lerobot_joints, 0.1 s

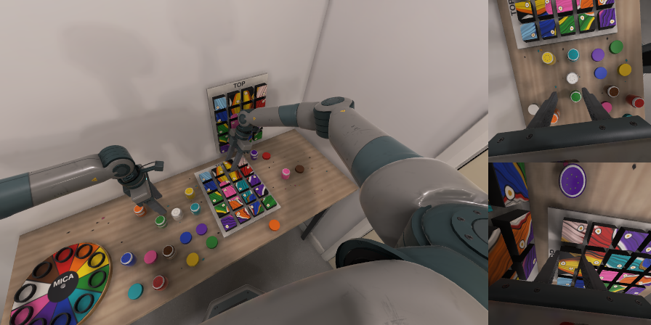R joints 72 32 -101 63 -72 57 -74, 696 -197 869, -4 37 -93, -99 -10 0, 49. L joints 74 35 -96 106 -106 73 -12, 558 129 944, 1 -10 -99, -100 -10 0, 62. Torso joints 864. Base. Camera 128 -30 1585, 59 -25 -77, -39 -92 0
{"right_j1.pos": 72.0, "right_j2.pos": 31.5, "right_j3.pos": -100.8, "right_j4.pos": 62.8, "right_j5.pos": -71.7, "right_j6.pos": 56.6, "right_j7.pos": -73.6, "right_grip.pos": 38, "left_j1.pos": 74.3, "left_j2.pos": 35.3, "left_j3.pos": -96.2, "left_j4.pos": 106.1, "left_j5.pos": -106.0, "left_j6.pos": 73.3, "left_j7.pos": -11.6, "left_grip.pos": 49, "t1.pos": 864.0, "forward.pos": 0.0, "left.pos": 0.0, "turn_left.pos": 0.0}

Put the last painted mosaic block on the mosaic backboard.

{"right_j1.pos": 70.8, "right_j2.pos": 30.6, "right_j3.pos": -101.1, "right_j4.pos": 60.8, "right_j5.pos": -71.2, "right_j6.pos": 55.7, "right_j7.pos": -75.1, "right_grip.pos": 31, "left_j1.pos": 74.4, "left_j2.pos": 35.3, "left_j3.pos": -96.2, "left_j4.pos": 106.1, "left_j5.pos": -106.0, "left_j6.pos": 73.3, "left_j7.pos": -11.6, "left_grip.pos": 49, "t1.pos": 863.3, "forward.pos": 0.0, "left.pos": -0.1, "turn_left.pos": 0.0}
